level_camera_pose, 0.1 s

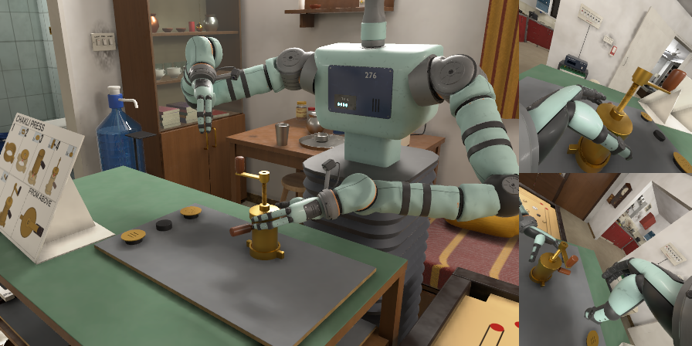R -123 218 964, 0 99 -17, 1 -17 -99, 58, tips 13 4 104, 20 75 105, 6 75 105. L 15 385 851, -83 31 47, 49 0 87, 81, tips 13 11 103, 20 -90 104, 6 -90 106. Base. Camera 494, 0 32 95, 100 1 0
R469555491500599483501483401058t500500500i500500500m500500500 L504596463417531547549500587081t500500500i500500500m500500500 B500500500

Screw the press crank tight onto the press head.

Ri500499501m500500501
